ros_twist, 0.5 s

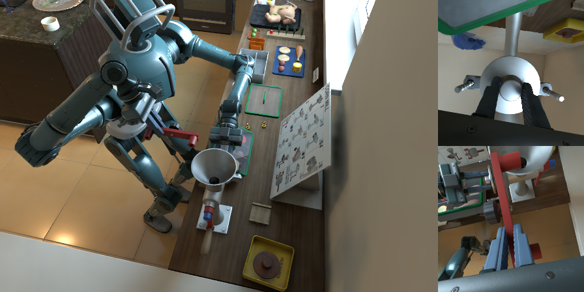R 327 -316 384, 40 10 -91, 23 -97 -1, 10. L 474 -212 186, 25 -91 -33, 97 22 11, 30. Base. Camera 734 -789 1020, -27 58 -76, 90 43 0

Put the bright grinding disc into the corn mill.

right_twist: {linear: {x: 0.000, y: 0.000, z: 0.000}, angular: {x: 0.00, y: 0.00, z: 0.00}}
right_gripper: {position: 0.000}
left_twist: {linear: {x: 0.006, y: -0.019, z: 0.001}, angular: {x: -0.28, y: -0.07, z: -0.01}}
left_gripper: {position: 0.000}
cmd_vel: {linear: {x: 0.000, y: 0.001}, angular: {z: 0.001}}
